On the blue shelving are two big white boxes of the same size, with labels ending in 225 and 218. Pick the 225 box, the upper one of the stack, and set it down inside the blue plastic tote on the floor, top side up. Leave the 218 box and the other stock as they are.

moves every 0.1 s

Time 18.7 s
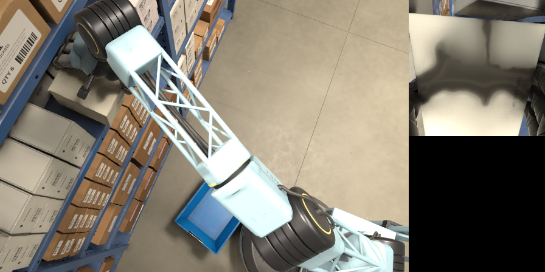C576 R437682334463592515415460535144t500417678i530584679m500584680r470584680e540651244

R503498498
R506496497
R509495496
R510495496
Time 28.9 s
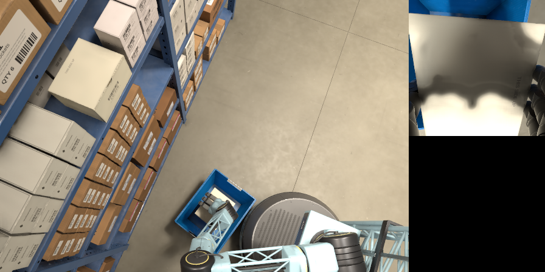C576 R519963264485598512423481561144t500417678i530584679m500584680r470584680e497794206

R502548499e500550498
R501549499e502550500
R501549500e503547502
R501549499e505547503
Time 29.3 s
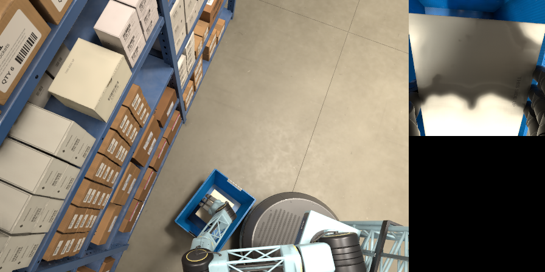C576 R519981264485598512423481561144t500417678i530584679m500584680r470584680e498814206

R501549500
R500549500
R500549500
R500548500e512544505
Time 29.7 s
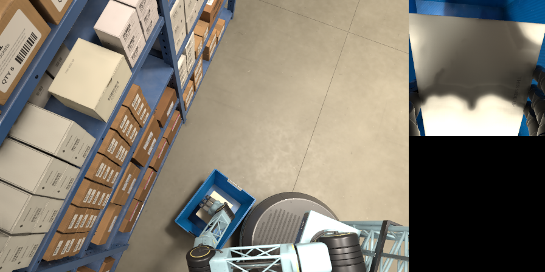C576 R519999264485598512423481561144t500417678i530584679m500584680r470584680e501834207

R501543500e511537507
R501536499
R501525499e507522506
R500515500e504511508
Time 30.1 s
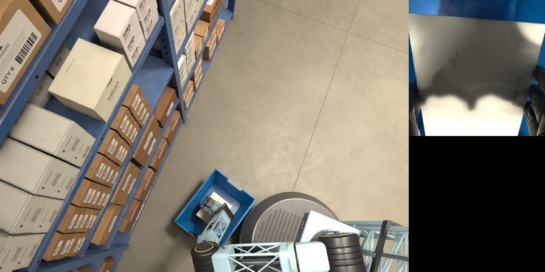C576 R519999264485598512423481561144t500417678i530584679m500584680r470584680e505847210

R499506501
hold
hold
hold
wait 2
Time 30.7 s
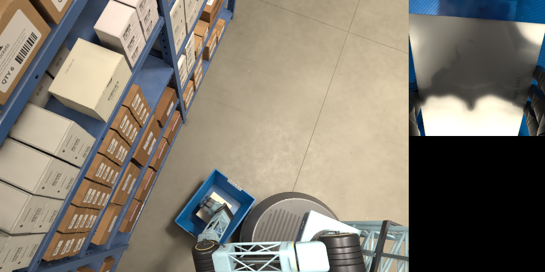C576 R519999264485598512423481561144t500417678i530584679m500584680r470584680e506848212

R500501499
R500503499500501500500
R500505500e500503506
R500504500e499501511
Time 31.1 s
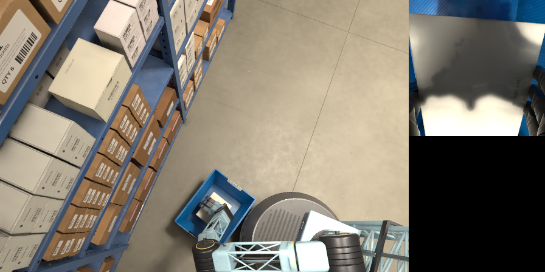C576 R519999264485598512423481561144t500417678i530584679m500584680r470584680e506849213

R500504500e499499512
R500504500e500500512
R500505500e500501512
R500505499e500502511
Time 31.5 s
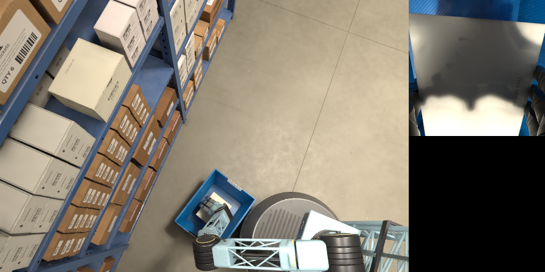C576 R519999264485598512423481561144t500417678i530584679m500584680r470584680e506849217

R500499500e501502496
R500498500e501502492
hold
hold
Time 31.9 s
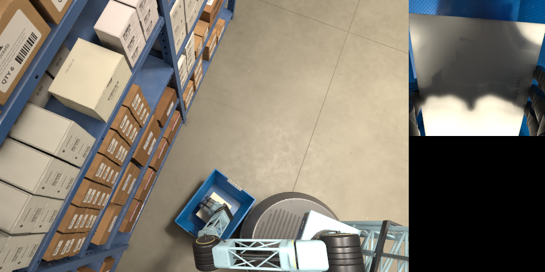C576 R519999264485598512423481561144t500418678i530584679m500585680r470585680e506849217

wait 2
R500500500t500513503i500492502m500493502r500494502
Rt500501500i500499500m500499500r500499500
Rt500499500i500501500m500501500r500501500
hold
Rt500500501i500501501m500501501r500501501
Rt500500501r500501501
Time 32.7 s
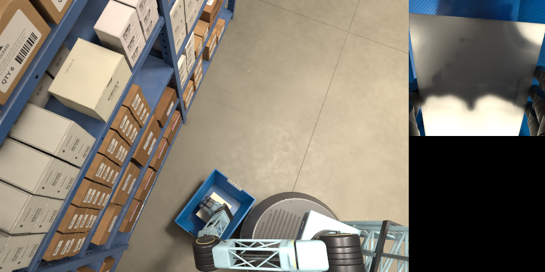C576 R519999264485598512423481561149t500415677i530587679m500587679r470587679e506849217

Rt500496500i500504499m500504498r500504498
Rt500489496i500508496m500508495r500508495
Rt500487495i500509496m500510495r500509495
Rt500489494i500506497m500507496
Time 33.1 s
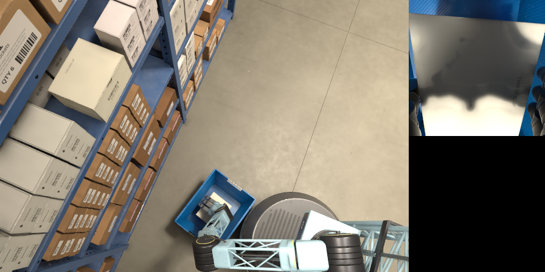C576 R519999264485598512423481561152t500408676i530592677m500592677r470592677e506849217

Rt500495497m500502499r500503499
hold
hold
Rr500499500
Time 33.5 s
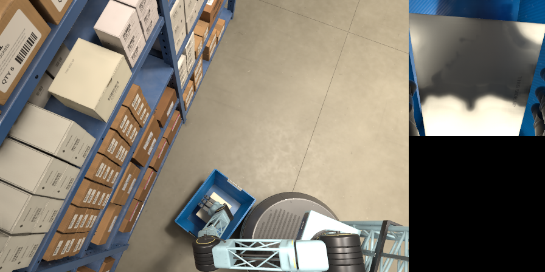C576 R519999264485598512423481561152t500401672i530596675m500596675r470597675e506849217

R500497500
R500492500
R500487500
R500482500
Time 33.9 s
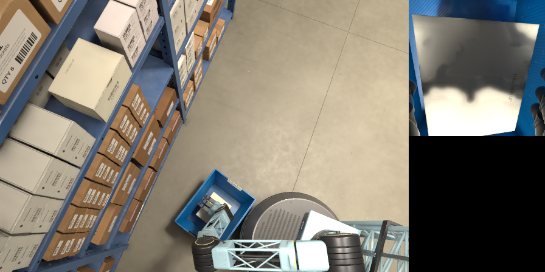C576 R519999264485598512423481561152t500401672i530596675m500596675r470596675e505847216

R500477500
R499470500e491473499
R500463500e489466500
R499455501e488458501
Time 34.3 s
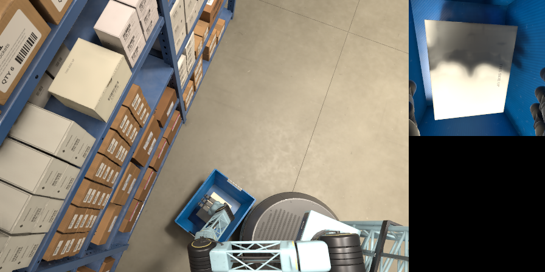C576 R519999264485598512423480561152t500401672i530596675m500596675r470596675e502837214

R500450500e488451505
R500447500e489446506
R501447498e492449501
R501448494e494448500
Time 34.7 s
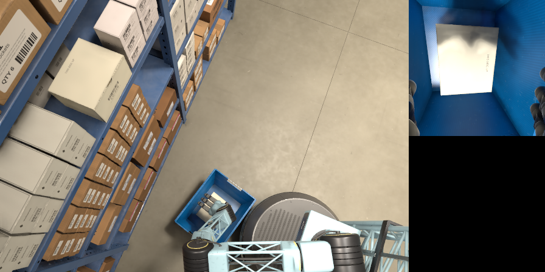C576 R519985263484598512423480561152t500401672i530596675m500596675r470596675e497817215

R502449488e496446499
R504451482
R506453477e501446503
R506454475e503445506
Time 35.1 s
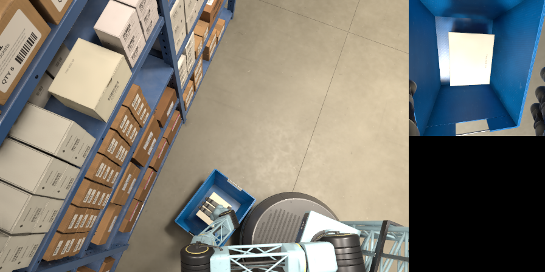C576 R521965256484598512423480561152t500401672i530596675m500596675r470596675e497796212

R505464481e504457505
R502481488e503479499
hold
hold
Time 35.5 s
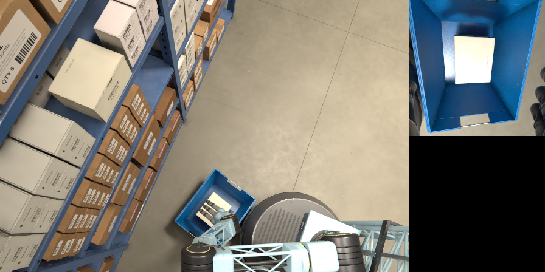C576 R522958252485598512423480561152t500401672i530596675m500596675r470596675e498784213

hold
hold
hold
hold
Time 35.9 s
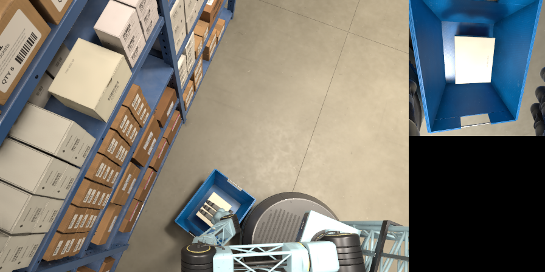C576 R522958252485598512423481561152t500401672i530596675m500596675r470596675e498784213

hold
hold
hold
hold
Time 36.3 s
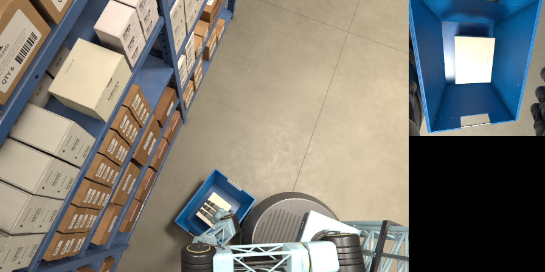C576 R522958252485598512423481561152t500401672i530596675m500596675r470596675e498784213

done
